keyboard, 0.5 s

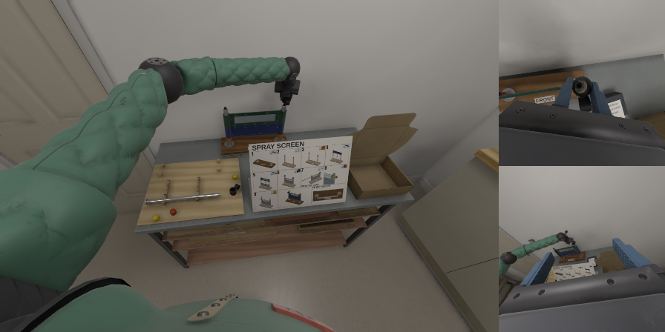R 591 -19 315, -29 31 91, 96 13 26, 110. L 185 485 897, 12 87 48, 97 0 -24, 32. Base. Head 8 48. Camera 1596, 0 75 66, 100 1 0

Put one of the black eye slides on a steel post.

R> a1 L> f29 e1 x31
